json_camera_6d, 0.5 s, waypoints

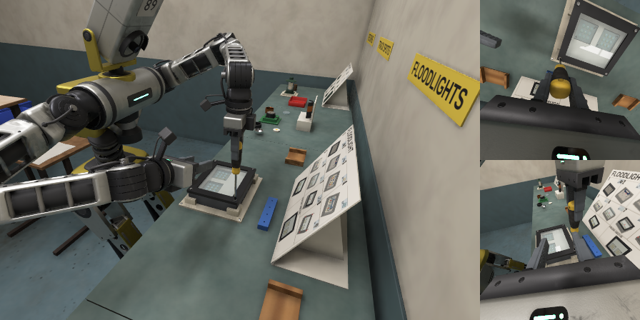R -104 7 630, 47 -16 87, 88 19 -44, 46. L -9 -22 701, -4 86 50, 24 -48 84, 32. Base. Camera 566, 4 -86 -50
{"right": {"position": [-0.104, 0.007, 0.630], "rotation": [0.094, -0.968, -0.231, 0.877, 0.191, -0.440], "gripper": 0.046}, "left": {"position": [-0.009, -0.022, 0.701], "rotation": [-0.970, -0.152, 0.188, 0.239, -0.483, 0.843], "gripper": 0.032}, "base": [0.000, 0.000, 0.000]}

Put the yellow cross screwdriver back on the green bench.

{"right": {"position": [-0.102, 0.006, 0.630], "rotation": [0.094, -0.966, -0.239, 0.877, 0.194, -0.440], "gripper": 0.046}, "left": {"position": [-0.008, -0.027, 0.698], "rotation": [-0.979, -0.133, 0.155, 0.201, -0.488, 0.849], "gripper": 0.000}, "base": [0.000, 0.000, 0.000]}
